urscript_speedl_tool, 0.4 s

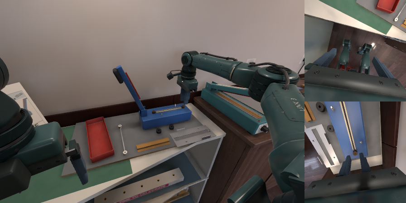R 164 335 584, 0 100 1, -30 -1 95, 26. L -183 247 113, 0 100 0, 87 0 49, 110. Base. Camera 449, 0 51 86, 100 0 0

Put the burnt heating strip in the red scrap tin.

speedl(in_tool([0.004, 0.001, 0.076, 0.00, 0.00, 0.00]), a=5) # right
rq_move(194) # right
speedl(in_tool([0.000, 0.000, 0.000, 0.00, 0.00, 0.00]), a=5) # left
rq_move(0) # left
set_base([0.000, 0.000, 0.000])
